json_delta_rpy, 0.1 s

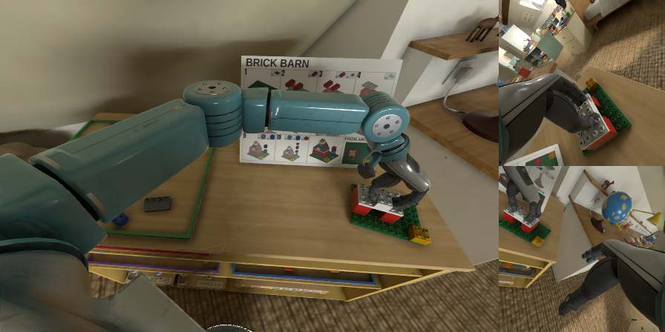R 455 -355 199, 0 0 -100, 100 0 0, 96, tips 15 -12 123, 21 106 124, 4 106 125. L 594 -104 71, 2 0 -100, -22 98 -1, 31, tips 15 -23 124, 23 -69 125, 6 -69 125. Base. Head 32 49. Camera 230 41 456, 56 35 -76, 53 -85 0

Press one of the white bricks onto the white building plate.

{"left": {"position": {"x": 0.0, "y": 0.0, "z": 7.9}, "grip": 0.45, "thumb": {"thumb_x": 0.0, "thumb_y": 4.5, "thumb_z": 0.0}, "index": {"index_x": -0.2, "index_y": -5.6, "index_z": 0.0}, "middle": {"middle_x": 0.0, "middle_y": -4.6, "middle_z": 0.1}}}
